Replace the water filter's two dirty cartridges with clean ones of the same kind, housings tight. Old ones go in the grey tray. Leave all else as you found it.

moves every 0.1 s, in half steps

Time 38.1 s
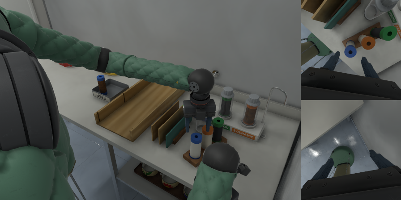C535 R533669353500600500559500419110e474658250 L532658428500600500600500501067e431614502

hold
L497510501
L496524500
L495538502
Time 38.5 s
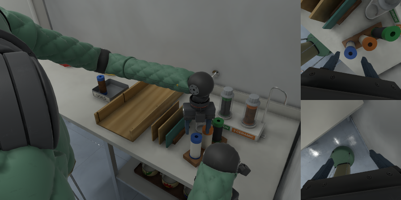C535 R533669352500600500559500419110e474658250 L532662428500600500600500501067e431615502

L495546502
L496550500
L496548500
L497538501
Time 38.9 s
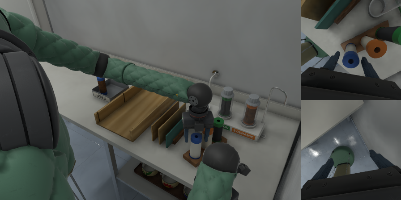C535 R533669353500600500559500419110e474658250 L532673428500600500600500501067e428619500

L498524499
L498512499
hold
hold
L496496500500500500460
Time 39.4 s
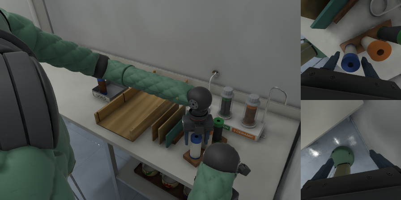C535 R533669352500600500559500419110e474658250 L532676428500600500600500501067e428620499

L497498501500500500460
L497498501500500500460
L497496501500500500460
L498498499500500500490
